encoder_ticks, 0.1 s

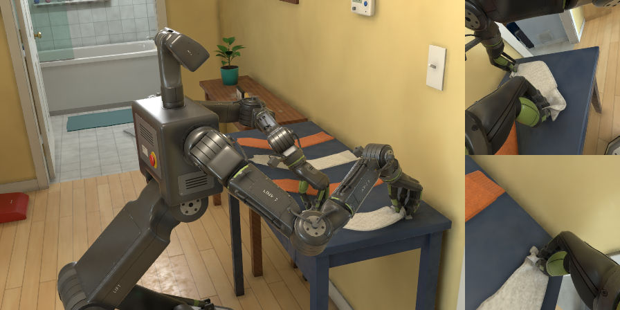R joints 36 52 -19 98 48 -79 18, 543 -376 157, 2 0 -100, 100 0 2, 0, tips 16 41 124, 22 52 126, 4 49 125, -12 47 121, -28 50 110. L joints 82 -10 -91 95 51 -67 57, 337 -244 155, 1 -2 -100, -58 81 -2, 0, tips 16 -31 123, 21 -46 124, 4 -45 124, -12 -47 122, -28 -49 109. Torso joints 291. Base. Camera -451 -1384 896, 39 84 -38, 89 -44 -5
2457,2635,1837,3162,2599,1154,2251,0,16,41,124,22,52,126,4,49,125,-12,47,121,-28,50,110,2986,1931,1007,3131,2632,1283,2701,0,16,-31,123,21,-46,124,4,-45,124,-12,-47,122,-28,-49,109,291,0,0,2048

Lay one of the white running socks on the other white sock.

2496,2639,1837,3179,2613,1106,2261,0,22,84,97,18,23,110,5,36,118,-12,48,121,-28,49,110,3015,1935,1042,3137,2668,1260,2686,0,21,-74,101,18,-24,111,5,-35,118,-12,-47,122,-28,-49,109,291,0,0,2048
